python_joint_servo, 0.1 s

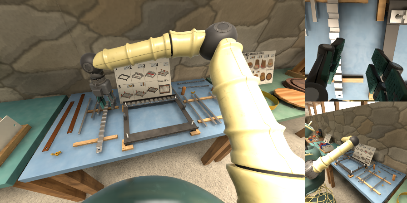R joints 118 5 79 100 -64 -78 -86, 567 242 132, 0 0 -100, -6 -100 0, 49. Torso joints 463. Base. Head -1 41. Camera 135 -2 521, 76 -1 -65, -2 -100 0
arm.servo_j([2.053, 0.086, 1.385, 1.752, -1.113, -1.367, -1.505])
arm.gripper.move(0.049)
torso.move(0.463)
base.move(0.000, 0.000, 0.000)
head.move(-0.018, 0.708)

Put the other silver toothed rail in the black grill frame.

arm.servo_j([2.024, 0.019, 1.413, 1.723, -1.136, -1.376, -1.652])
